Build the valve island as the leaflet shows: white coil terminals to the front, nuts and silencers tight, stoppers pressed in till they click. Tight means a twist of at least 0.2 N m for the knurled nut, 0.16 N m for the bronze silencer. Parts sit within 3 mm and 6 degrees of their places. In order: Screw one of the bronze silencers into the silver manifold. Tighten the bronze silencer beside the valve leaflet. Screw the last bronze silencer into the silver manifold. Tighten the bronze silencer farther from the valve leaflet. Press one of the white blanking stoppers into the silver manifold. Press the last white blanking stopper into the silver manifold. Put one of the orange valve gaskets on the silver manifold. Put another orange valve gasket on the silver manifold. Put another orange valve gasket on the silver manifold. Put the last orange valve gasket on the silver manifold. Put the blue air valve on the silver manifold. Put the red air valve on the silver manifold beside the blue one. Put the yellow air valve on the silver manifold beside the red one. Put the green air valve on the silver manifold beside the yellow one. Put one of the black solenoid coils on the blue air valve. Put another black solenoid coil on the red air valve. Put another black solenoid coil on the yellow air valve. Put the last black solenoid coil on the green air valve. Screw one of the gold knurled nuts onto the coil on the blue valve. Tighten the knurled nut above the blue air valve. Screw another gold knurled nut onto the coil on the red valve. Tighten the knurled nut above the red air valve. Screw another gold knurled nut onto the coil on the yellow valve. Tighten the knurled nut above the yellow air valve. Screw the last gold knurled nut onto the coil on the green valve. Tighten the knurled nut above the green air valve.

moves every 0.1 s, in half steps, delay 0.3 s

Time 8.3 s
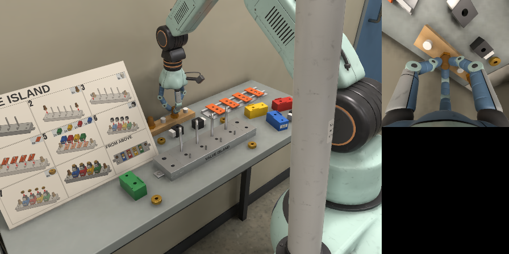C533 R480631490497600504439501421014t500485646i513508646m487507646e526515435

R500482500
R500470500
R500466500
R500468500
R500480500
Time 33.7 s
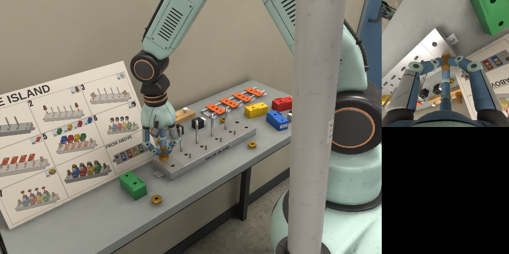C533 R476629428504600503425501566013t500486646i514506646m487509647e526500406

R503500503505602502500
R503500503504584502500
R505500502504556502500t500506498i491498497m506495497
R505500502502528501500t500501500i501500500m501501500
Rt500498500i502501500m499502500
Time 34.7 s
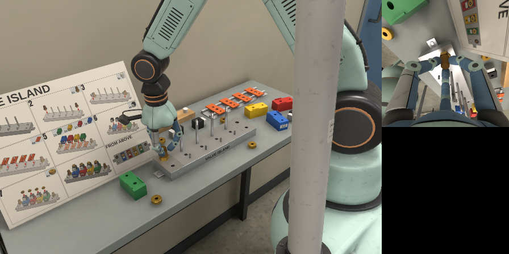C533 R476629428505600503525496597024t500480647i518509647m483510647e525500406

Rt500501500
R500506500499500502500
R499520497498500505500
R499526497495500507500
R500522500495500507500
R500512500t500504500i496498500m504497500
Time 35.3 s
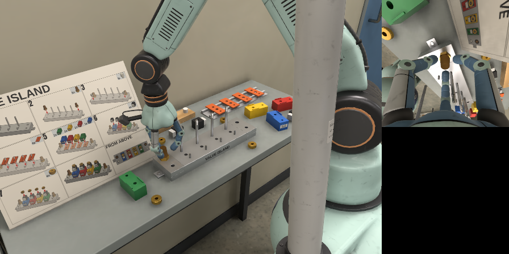C533 R476630428504600503525496597035t500474646i522513646m478513647e525500407

R500506500
Rt500504500i496498500m504497500
R500500500t500504500i496497500m505497500
Rt500504500i496497500m505497500
Rt500504501i500500499m501500500
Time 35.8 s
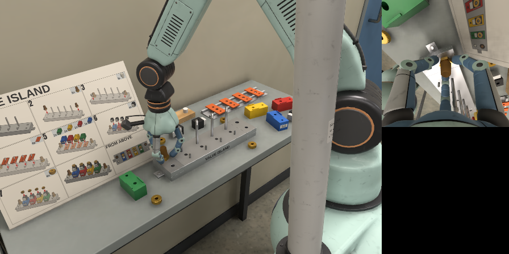C533 R476634428500600500524500597028t500478646i519511647m481511647e524502408

Rt500504498i493496496m507496496
Rt500511494i483490491m517490490
R500500500500502500500t500518489i474485484m525485483
R500500500500504500500t500519489i473485483m526484482
R500500500500510500500
R501498498500518500500t500518490i475486484m525486483
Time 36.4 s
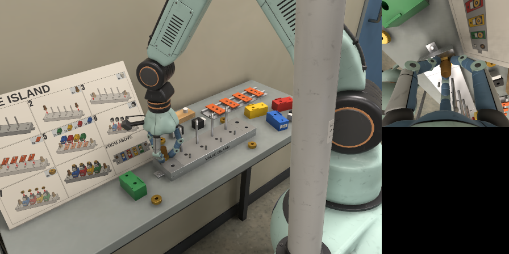C533 R476634428500600500525500597021t500482646i517509646m485509646e524502408

R501500498500528500500m526486483
R500500500500540500500
R500500500500548500500
R500502500500550500500
R500502500500552500500
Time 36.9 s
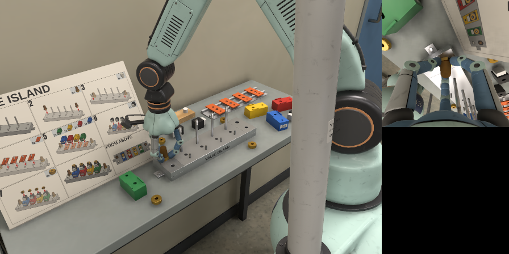C533 R476635428500600500542500591020t500483645i516509646m485509646e523502408

R500502500500552500500
R500502500500548500500i472490484m522483484
R497502501500538500500
R497502501500526500500i469492483m519481484
hold
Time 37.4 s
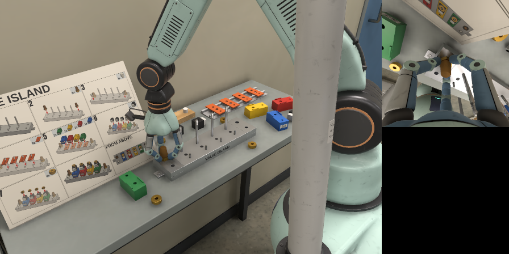C533 R476635427500600500579500562020t500482645i520506646m488511646e523502408

Ri469493483m519480484
hold
Ri468494483m519479484
Rt500510495i484495493m511490493
Rt500501500i500499500m501500500
Rt500498500i502501500m498501500
R498502504t500496500i503502500m497502500
hold
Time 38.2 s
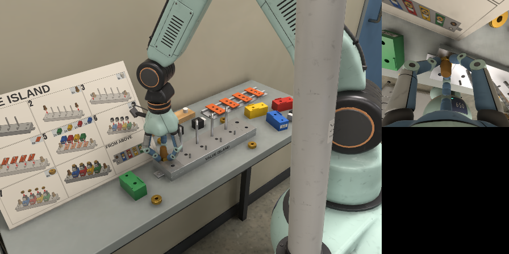C533 R476635427500600500587500549022t500481646i521506646m488512646e523502408

hold
Rm499500500
Rt500501500
hold
Ri502501501
Ri502502501m499500500
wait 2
R500482500
R500460500
R500440500i499500500m498501500
